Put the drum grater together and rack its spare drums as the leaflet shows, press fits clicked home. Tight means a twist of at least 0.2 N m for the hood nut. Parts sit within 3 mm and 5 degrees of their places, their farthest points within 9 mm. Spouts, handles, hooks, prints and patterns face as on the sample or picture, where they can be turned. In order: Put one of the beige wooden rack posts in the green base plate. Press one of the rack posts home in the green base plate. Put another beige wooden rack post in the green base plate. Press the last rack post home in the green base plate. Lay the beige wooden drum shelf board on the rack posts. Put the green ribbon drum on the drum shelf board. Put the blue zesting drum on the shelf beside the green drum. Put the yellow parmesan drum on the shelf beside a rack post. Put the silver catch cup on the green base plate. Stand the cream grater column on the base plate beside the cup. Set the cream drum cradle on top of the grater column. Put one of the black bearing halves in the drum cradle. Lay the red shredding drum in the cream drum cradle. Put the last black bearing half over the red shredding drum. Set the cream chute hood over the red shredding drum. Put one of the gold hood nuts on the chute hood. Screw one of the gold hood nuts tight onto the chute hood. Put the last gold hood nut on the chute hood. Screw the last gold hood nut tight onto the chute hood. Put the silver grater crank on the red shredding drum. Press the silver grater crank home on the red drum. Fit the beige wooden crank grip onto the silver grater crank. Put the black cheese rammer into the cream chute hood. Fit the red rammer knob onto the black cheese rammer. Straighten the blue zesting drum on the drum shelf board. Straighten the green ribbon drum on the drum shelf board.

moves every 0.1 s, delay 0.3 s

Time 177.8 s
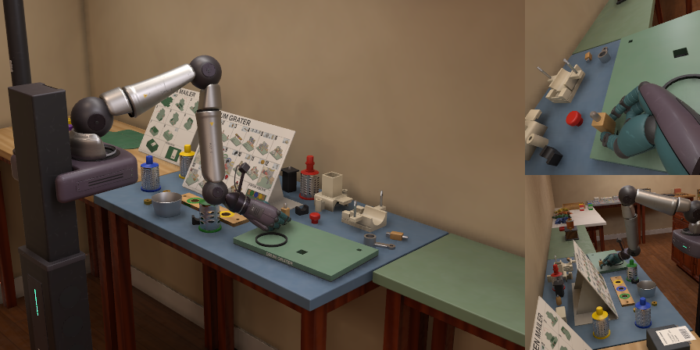C519 R516715754557548566569515429007t515532624i516562626m507545563r490543556l479542550e458606765

hold
R499499500
hold
R498500501t500509497i501490497
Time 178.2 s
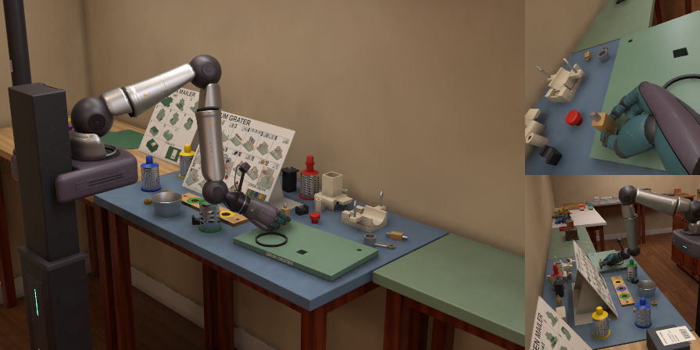C519 R516714754557549566569515429007t515532624i516562626m507545563r490543556l479542550e458605765

R498501502501500498500
R497503502
R498505502t501511497i502489497
R499499500500500500500t501513496i502487495
hold
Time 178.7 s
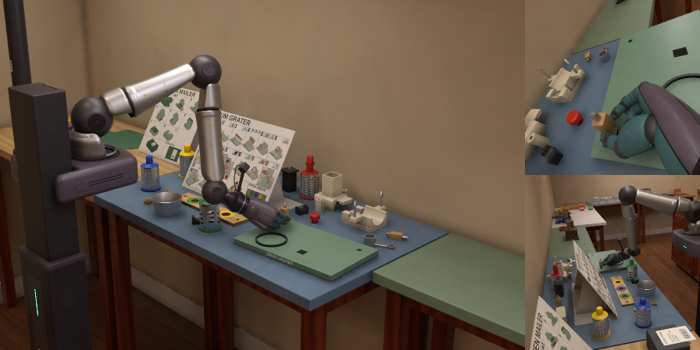C519 R516714754558548566569515429007t515531624i515562626m507545563r490543556l479542550e458605765

hold
Ri502487496
hold
hold
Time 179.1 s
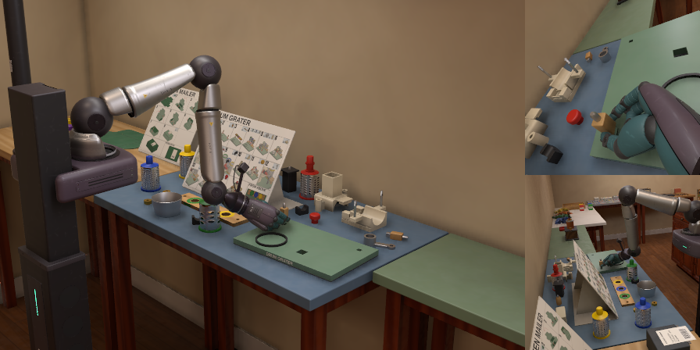C519 R516714755557548566569514429007t515531624i515562625m507545563r490543556l479542550e457605765

R499497500501501499500t501509498i502490498
R499493500
R499486500i502490497
R499480499t500506499i500493498
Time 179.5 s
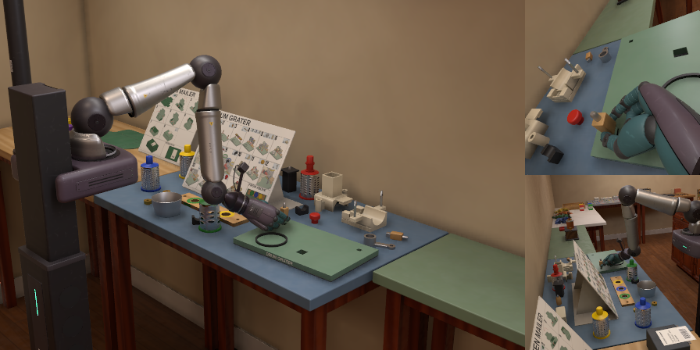C519 R516714755558548566569515429007t515532624i515562625m507545563r490543556l479542550e458605765

R499476499m499500501r500499501l500499501
R499475499l500499502
R499479499m500499502
R499485499
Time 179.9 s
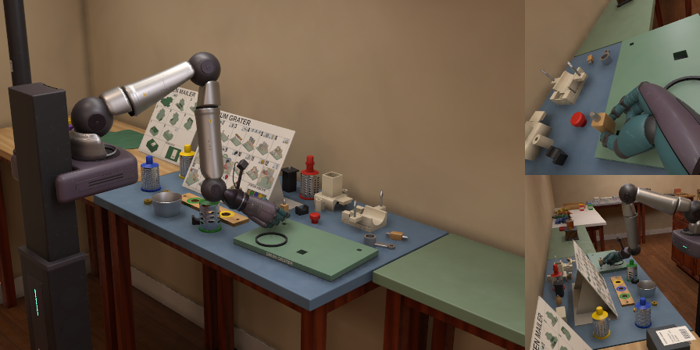C519 R516710755558547566569515429008t515531624i515562626m507545563r490543556l479542551e456600765

R499491500
hold
hold
hold
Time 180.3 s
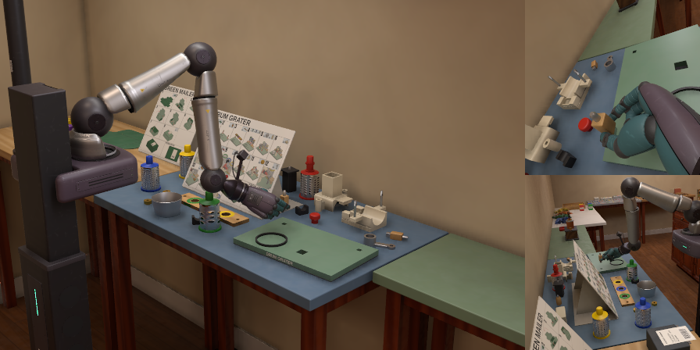C519 R515703754558547566569514429007t515531624i515562626m507544564r490542557l478541552e454594764

R499499498498499501500
R499499497495498502500
R498499496490497505500
R498499496486496507500e487489512
R498499495482495509500
